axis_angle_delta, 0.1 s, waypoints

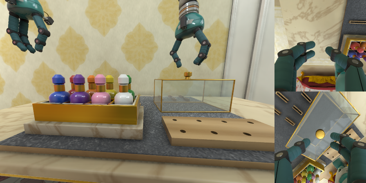R 533 -142 977, -4 -4 -100, -70 -71 6, 43, tips 0 -31 145, 12 30 146, -12 30 146. L 465 373 1021, 1 -1 -100, 0 -100 1, 22, tips 0 20 145, 12 -19 146, -12 -19 147. Base. Head 5 8. Camera 182 8 918, 99 9 -14, 9 -100 0

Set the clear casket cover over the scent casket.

right position: 0.0 0.0 -1.0; gripper: 3.6; thumb: 0.0 0.4 0.0; index: 0.0 -0.4 0.0; middle: 0.0 -0.4 0.0
left position: 0.0 -0.1 0.0; gripper: 2.2; thumb: 0.0 -0.1 0.0; index: 0.0 -0.1 0.0; middle: 0.0 0.0 0.0
base: 0.0 0.0 0.0
head: -0.1 0.0
